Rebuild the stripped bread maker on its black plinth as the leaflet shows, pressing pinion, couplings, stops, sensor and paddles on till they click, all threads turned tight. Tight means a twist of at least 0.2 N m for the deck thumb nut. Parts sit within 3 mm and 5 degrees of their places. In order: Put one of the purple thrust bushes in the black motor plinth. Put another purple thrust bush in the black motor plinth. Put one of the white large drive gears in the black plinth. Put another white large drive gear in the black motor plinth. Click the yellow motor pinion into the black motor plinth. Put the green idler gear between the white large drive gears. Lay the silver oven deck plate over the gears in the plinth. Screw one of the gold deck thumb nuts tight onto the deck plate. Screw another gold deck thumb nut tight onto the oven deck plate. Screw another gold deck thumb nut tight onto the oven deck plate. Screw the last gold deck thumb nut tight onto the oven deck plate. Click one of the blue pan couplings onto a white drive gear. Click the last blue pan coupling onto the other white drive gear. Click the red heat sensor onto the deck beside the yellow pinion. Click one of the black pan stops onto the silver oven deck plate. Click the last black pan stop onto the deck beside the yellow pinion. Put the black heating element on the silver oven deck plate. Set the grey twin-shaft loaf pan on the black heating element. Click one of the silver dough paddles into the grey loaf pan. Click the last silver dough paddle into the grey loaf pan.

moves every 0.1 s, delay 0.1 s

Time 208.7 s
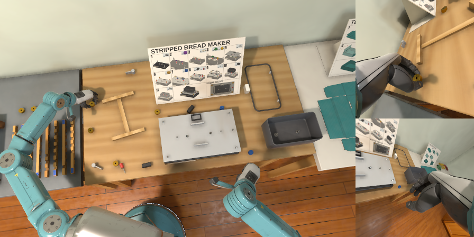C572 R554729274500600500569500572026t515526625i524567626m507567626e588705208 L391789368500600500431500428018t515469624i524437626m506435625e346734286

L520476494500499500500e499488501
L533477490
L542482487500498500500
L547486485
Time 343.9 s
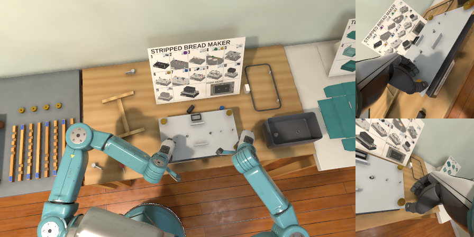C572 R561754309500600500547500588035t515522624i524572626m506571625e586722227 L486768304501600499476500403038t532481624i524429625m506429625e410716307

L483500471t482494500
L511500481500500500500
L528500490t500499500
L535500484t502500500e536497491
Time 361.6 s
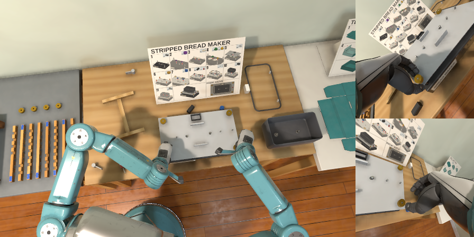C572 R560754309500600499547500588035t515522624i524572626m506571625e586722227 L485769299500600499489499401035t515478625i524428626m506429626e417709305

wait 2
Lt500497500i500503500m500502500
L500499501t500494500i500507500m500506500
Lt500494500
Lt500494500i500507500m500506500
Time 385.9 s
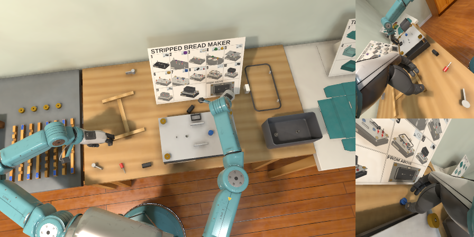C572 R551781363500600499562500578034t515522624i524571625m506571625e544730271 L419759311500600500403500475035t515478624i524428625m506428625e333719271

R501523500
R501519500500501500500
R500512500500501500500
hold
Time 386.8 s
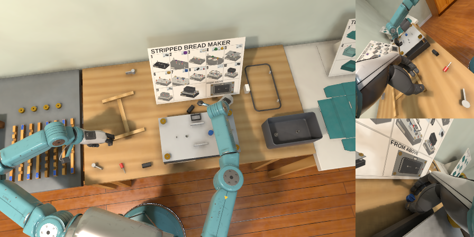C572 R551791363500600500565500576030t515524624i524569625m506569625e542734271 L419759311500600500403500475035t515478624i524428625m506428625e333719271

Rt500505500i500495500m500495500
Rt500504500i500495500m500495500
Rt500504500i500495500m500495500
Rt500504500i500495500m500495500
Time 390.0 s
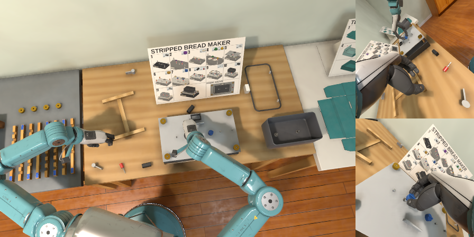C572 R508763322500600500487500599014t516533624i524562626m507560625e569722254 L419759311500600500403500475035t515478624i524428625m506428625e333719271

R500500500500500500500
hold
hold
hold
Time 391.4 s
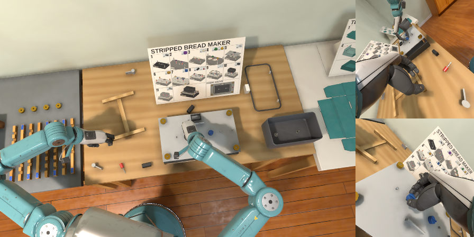C572 R507766322500600501481499598014t515533624i524562626m507560625e570724253 L419759311500600500403500475035t515478624i524428625m506428625e333719271

hold
hold
hold
Rt502521492i498487495m499491496
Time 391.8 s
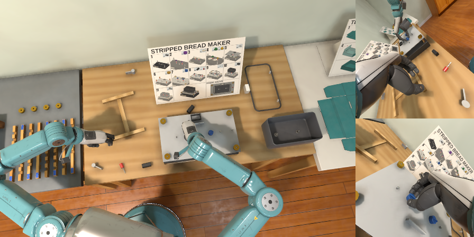C572 R507767322500600501481499598013t515533624i524562626m507560625e570724253 L419759311500600500403500475035t515478624i524428625m506428625e333719271

R501502499
R501503499t502522492
R501505499
R501507499
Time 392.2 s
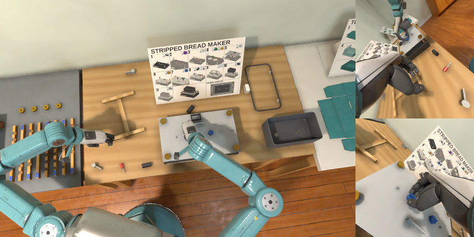C572 R507767322500600501481499598013t515533624i524561625m506560624e570724253 L418759311500600500403500475035t515478624i524428625m506428625e333719271

R501509499
R500510499
R501511499
R501512499
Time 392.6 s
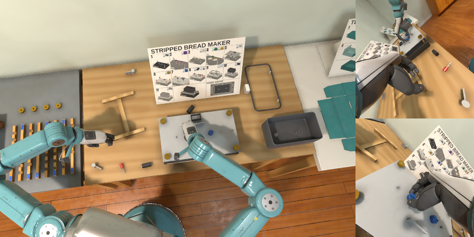C572 R507768322500600501481499598012t514533624i524561625m506559624e570725253 L418759311500600500403500475035t515478624i524428625m506428625e333719271

R501513498
R501514498
R500515498t505521492m500493498
R500500501500500500500t505522492i498489496m500491497
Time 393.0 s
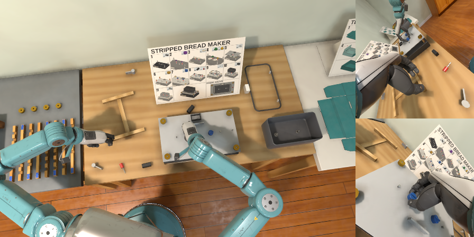C572 R508769322500600502481498598012t513533624i524561625m506559623e571726252 L418759311500600500403500475035t515478624i524428625m506428625e333719271

hold
hold
R500502500
hold
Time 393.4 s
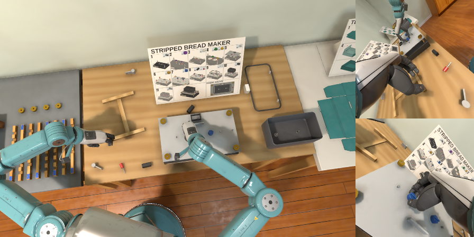C572 R508769322500600502481498598012t514533624i524561625m506559624e571726252 L419759311500600500403500475035t515478624i524428625m506428625e333719271

hold
R500501500t503518493i499491497m500494497
R500500500t501507498i499497499m500497499
Rt500499500i500501500m500501500
Rt500499500
Rt500499500i500502500m500502500
Rt500498500i500502500m500502500
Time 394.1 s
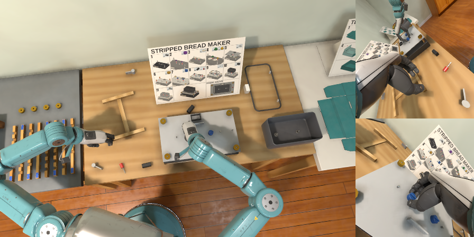C572 R508769322500600502481498598016t513531624i524563625m506560624e571726252 L419759311500600500403500475035t515478624i524428625m506428625e333719271

Rt500495500i500505500m500506500
Rt501494500m500506500
Rt501496500m500505501
Rm500503501
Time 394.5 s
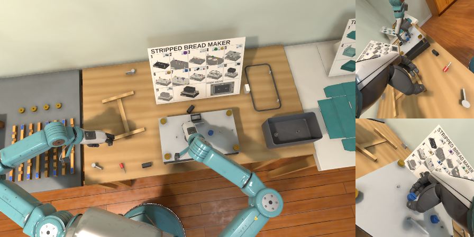C572 R508769322500600502481498598026t514526624i524567625m506566624e571726252 L419759311500600500403500475035t515478624i524428625m506428625e333719271

R500499500t501500500
R499497500499500500500
R499496501
R499496501499500500500
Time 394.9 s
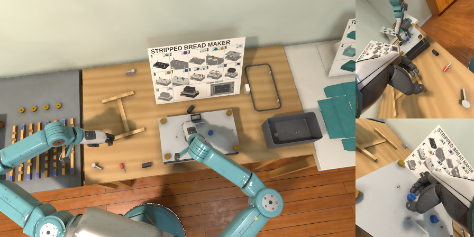C572 R508768322500600501481499598028t515525624i524568625m506568625e570725253 L419759311500600500403500475035t515478624i524428625m506428625e333719271

R499497500
hold
hold
hold
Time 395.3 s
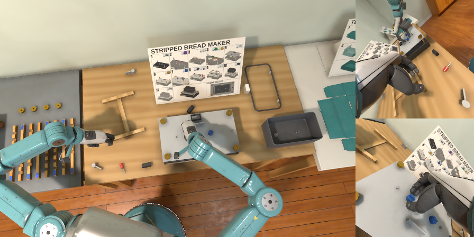C572 R507767322500600500481499598028t515525624i524568625m506568625e570725253 L419759311500600500403500475035t515478624i524428625m506428625e333719271

Rt500504500i500496500m500495500
hold
Ri500496500m500495500
Rt500503500i500496500m500495500
Rt500503500i500496500m500495500
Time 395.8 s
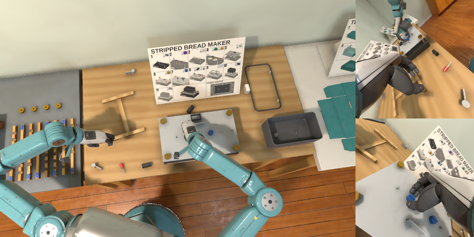C572 R507767322500600500481499598019t515529624i524563625m506562625e570725253 L419759311500600500403500475035t515478624i524428625m506428625e333719271

Rt500499500i500496500m500495500
Rm500500499
Rt501509498i499497499m500496498
Rt502519494i498494497m499492496
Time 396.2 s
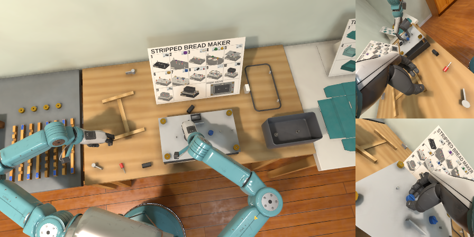C572 R507767322500600501481499598017t515529624i524560625m507560625e570725253 L419759311500600500403500475035t515478624i524428625m506428625e333719271

Rt502522493i498492497m499490496
Rt502516495i499493498m499492497
Ri499492498
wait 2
R500500500499499500500t501517495
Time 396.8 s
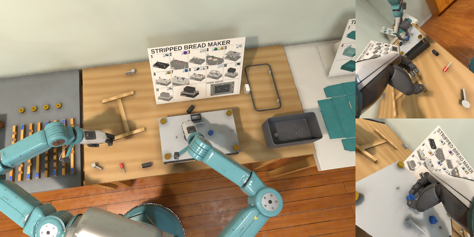C572 R507767322500600500481499598014t515531624i524561625m505559625e570725253 L419759311500600500403500475035t515478624i524428625m506428625e333719271

R500500500499497500500
R500500500500496500500i498491497
R501500500500496500500
R501501500500497500500
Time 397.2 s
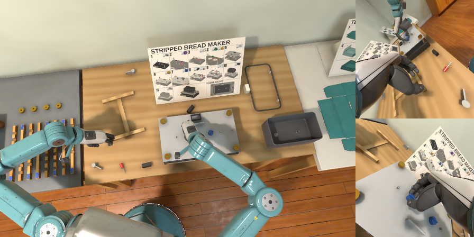C572 R507767322500600500477500597013t515532624i524561625m505559625e570725253 L419759311500600500403500475035t515478624i524428625m506428625e333719271

R500504500m500492496
R500506499
R500507499t501519493i498489496m500491496
R501509499t502522492i498488496m500490496
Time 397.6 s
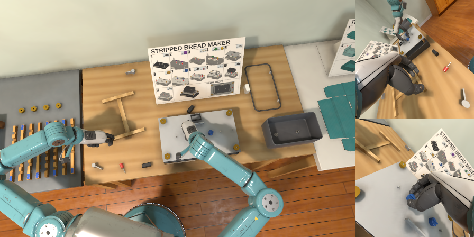C572 R507767322499600500475500597013t515532624i523561625m505559625e571726252 L419759311500600500403500475035t515478624i524428625m506428625e333719271

R501510499t502524491i498487495m500489495
R501511499
R501512499
R501514498m500490496
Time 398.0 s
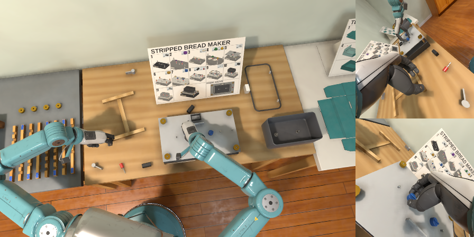C572 R507769322499600501475499597012t514532624i523560625m506558624e571726252 L418759311500600500403500475035t515478624i524428625m506428625e333719271

R501515498
R500514498t505524491i498489496m499489496
R500517497
hold
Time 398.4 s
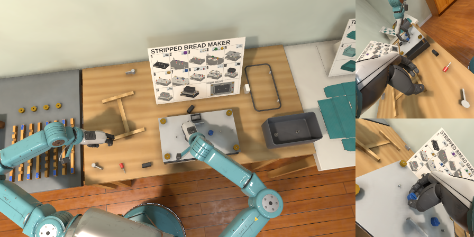C572 R507769322499600501475498597011t513533623i524560625m506558624e571727252 L418759310500600500403500475035t515478624i524428625m506428625e333719271

R500501502500500500500
hold
R500502501
hold
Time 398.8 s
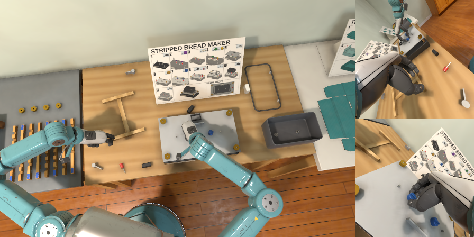C572 R508769322499600501475498597011t513532623i523560625m505557624e571727252 L419759311500600500403500475035t515478624i524428625m506428625e333719271

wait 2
R500501501t503516495i499493498m500494497
Rt501504499i500498499m500498499
R500500501t500499500i500501500m500501500
Rt500499500i500502500m500501500
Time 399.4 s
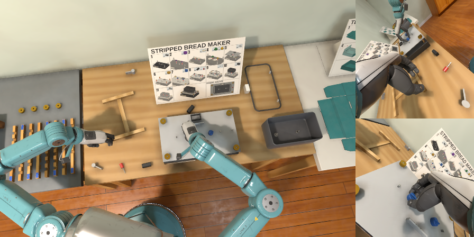C572 R508769322499600502475498597013t513531624i524561625m505557624e571727252 L419759311500600500403500475035t515478624i524428625m506428625e333719271

Rt500499500i500502500m500502500
Rt500499500i500503500m500503500
Rt501495500i500505500m500508500
Rt502494500m501508500
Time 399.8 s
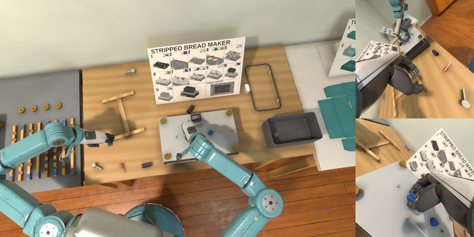C572 R508769323499600502475498597018t513529624i524563625m505560624e571727252 L419759311500600500403500475035t515478624i524428625m506428625e333719271

Rt502496500i500503500
Rt501499500i500502500
R500499500499500500500m501502501
R499497499
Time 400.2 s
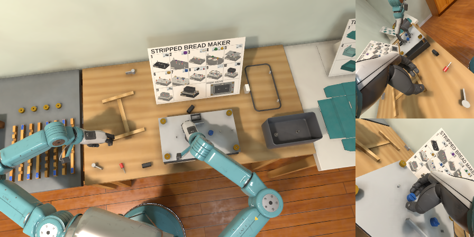C572 R508769323499600501475498597028t515524624i524568625m506567625e571727252 L419759311500600500403500475035t515478624i524428625m506428625e333719271

R499496499499500500500t500501500
R499496499499500499500
R500497500
hold
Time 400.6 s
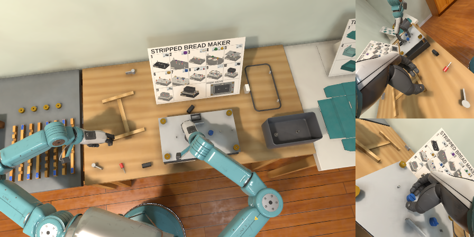C572 R507767322500600500475500597028t515525624i524568625m507568625e570726253 L419759311500600500403500475035t515478624i524428625m506428625e333719271

hold
Rm500498500
Rt500504501i500497501m500495500
Rm500495500
Rt500504500i500496500m500495500
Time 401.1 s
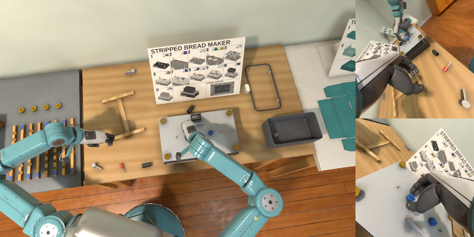C572 R507767322500600500475500597024t515527625i524567626m507565625e570726253 L419759311500600500403500475035t515478624i524428625m506428625e333719271

Rt500506500i500493500m500495500
Rt500506500m500495500
Rt500500499i500494500m500494500
Rt500505499i499497499m500498499
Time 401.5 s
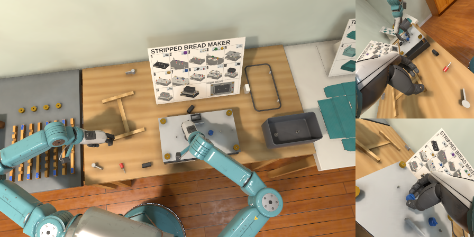C572 R507767322500600500475500597016t515530625i524562626m507561626e570726253 L419759311500600500403500475035t515478624i524428625m506428625e333719271

Rt501515495i499493497m499494496
Rt503525492i498490496m499491495
R500500499t503527490i498488496m499489495
Ri497488495
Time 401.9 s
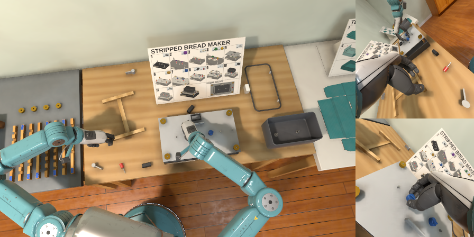C572 R507767322500600500475500597013t515532624i524560626m506559625e570726253 L419759311500600500403500475035t515478624i524428625m506428625e333719271

Ri497487495
hold
Ri498486495m500489495
hold
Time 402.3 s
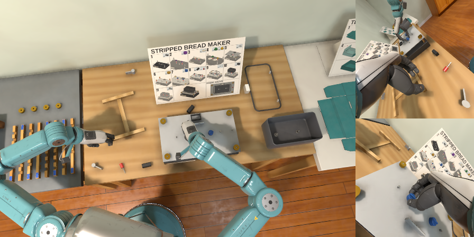C572 R507767322500600500475500597012t514533624i524561626m506559625e570726253 L419759311500600500403500475035t515478624i524428625m506428625e333719271

Rt504527489i497484494m500487494
Rt504528488
R500500500
R500502499
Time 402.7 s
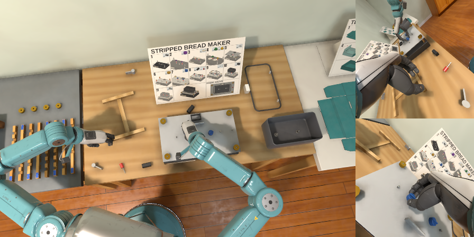C572 R508767322500600500475500597012t515533624i524561626m507559625e570726253 L419759311500600500403500475035t515478624i524428625m506428625e333719271

R500505499
R500507499
R500509499
R500511499
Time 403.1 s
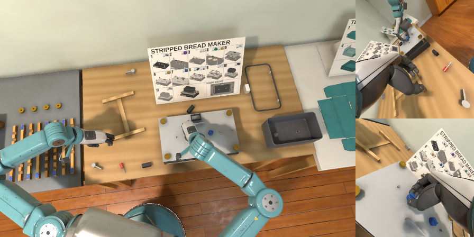C572 R508768322500600501475499597012t514533624i524561625m507559625e571726252 L419759311500600500403500475035t515478624i524428625m506428625e333719271

R500512499
R500514498
R500516498498500500500
R500515498
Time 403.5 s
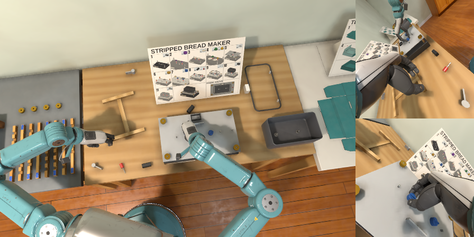C572 R508769322500600501475499597012t513533624i523560625m507559625e571727252 L419759311500600500403500475035t515478624i524428625m506428625e333719271

R500517498
R500520498
R500501501500500500500
hold
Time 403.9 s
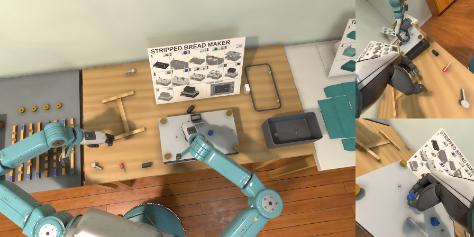C572 R508769322500600501475499597012t513533624i523560625m507559625e571727252 L418759311500600500403500475035t515478624i524428625m506428625e333719271

hold
hold
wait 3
R501501499
hold
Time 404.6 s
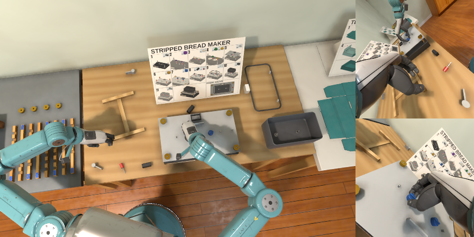C572 R508769322499600502475498597012t514533624i523560625m507558625e571727252 L418759311500600500403500475035t515478624i524428625m506428625e333719271

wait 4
Rt502515495i499493497m499494497
R501500499t500499500i500499500m500499500
Ri500501500m500501500
Rt500498500i499501500m500501500
R500500500t500498500i499501500m500502500
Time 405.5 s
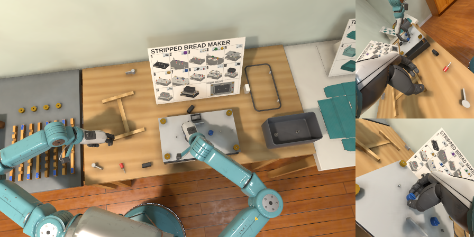C572 R508769322499600501475499597017t514531624i523563626m507561625e571727252 L419759311500600500403500475035t515478624i524428625m506428625e333719271

Rt500497500i500502500m500502500
Rt501494500i500506499m500508499
Rt501496500i500507499
Ri500504500m499505500
R500496500i500501500
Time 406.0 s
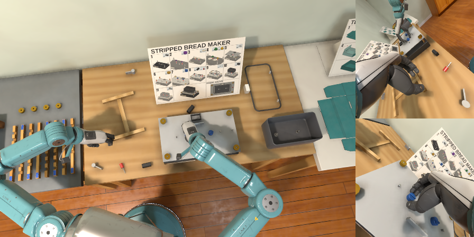C572 R508769322500600501475499597028t514526624i523569625m507568624e571727252 L419759311500600500403500475035t515478624i524428625m506428625e333719271

R500490500
R500482500499500500500i500499500
R500474500
R500472500
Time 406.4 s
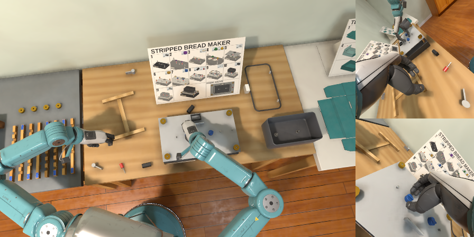C572 R508764322499600501475499597028t515526624i523569625m506569625e571724252 L419759311500600500403500475035t515478624i524428625m506428625e333719271

R500477500
R500486500499500499500
hold
hold
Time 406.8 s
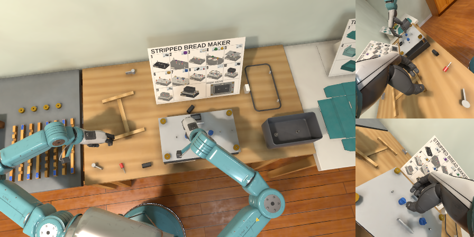C572 R508755322500600500475500597028t514525624i523568625m506569625e570721253 L419759311500600500403500475035t515478624i524428625m506428625e333719271

R500500500
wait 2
Rt500496501i500505501m500496498
Rt500485503i498518503m499484487
Rt500472501i494529500m499475467
Rt501468498i494530497m500482462
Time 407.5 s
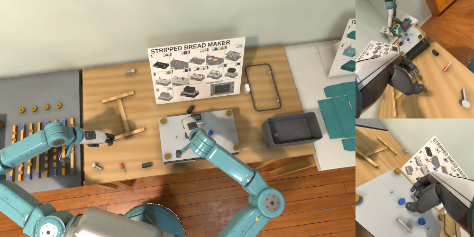C572 R508755322500600500475500597038t514516626i522581628m506557617e570721253 L419759311500600500403500475035t515478624i524428625m506428625e333719271

Rt501477497i494520496m501492466
Rt501488497m501498483
Rm500498493
Rm500500496
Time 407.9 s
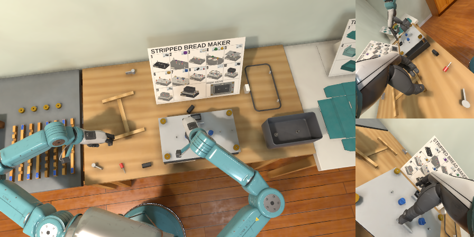C572 R508755322500600500475500597070t515489623i516605624m506543578e570721253 L419759311500600500403500475035t515478624i524428625m506428625e333719271

hold
hold
hold
R500492500t500508501i500496501
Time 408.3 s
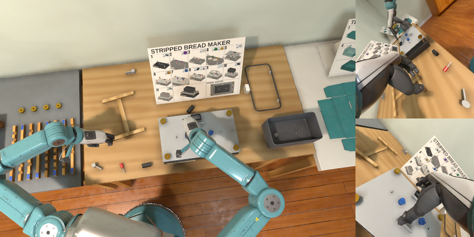C572 R508755322500600500475500597071t516488623i515604624m506544574e570721253 L419759311500600500403500475035t515478624i524428625m506428625e333719271

R498485498500499500500t500514501i500491501e499489500
R490484491500493500500t500516501i500487501
R482490484500487500500t499514501
R476500479500484500500t499514500i499491499
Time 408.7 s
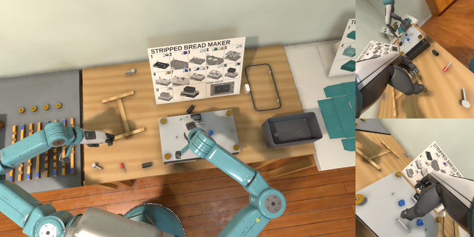C572 R504750319500600500466500594048t516505624i516591626m506544574e569717253 L419759311500600500403500475035t515478624i524428625m506428625e333719271

R473508476500482500500t500513500i500490500
R472512475500481501500t500512500i500489500
R472513475500481501500t500510500i500488500 L500500500
R473514475500481500500t500509500i500488500
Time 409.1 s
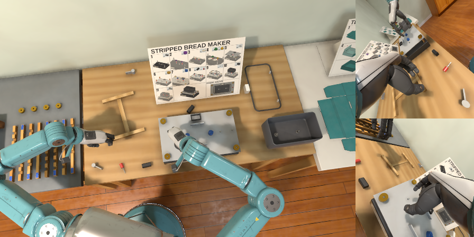C572 R492754308500600500442500582027t515519625i515578626m506544574e569721254 L419759311500600500403500475035t515478624i524428625m506428625e333719271

R472514475499481500500t500498500i500497500
R472513475499481500500t501506499i501491499m500500499e493506507
R472513476500481500500t500501500i500497500m500500501e492505508
R472513476500481500500t500504500i500495500m500500501
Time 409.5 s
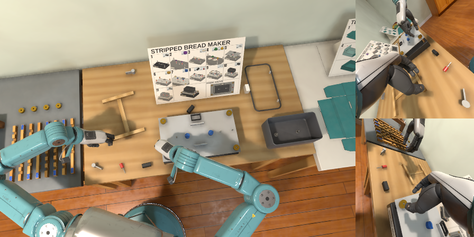C572 R480760298500600500422500563017t516524624i516569625m506544574e566724257 L419759311500600500403500475035t515478624i524428625m506428625e333719271

R473513476499481501500t500505499i500495499m501500500
R473513479499481501500t501517496i502483495m500500497
R474513482500481500500t500502500i500497500m500500499
R476513488500482500500t501508498i501492498m500500498
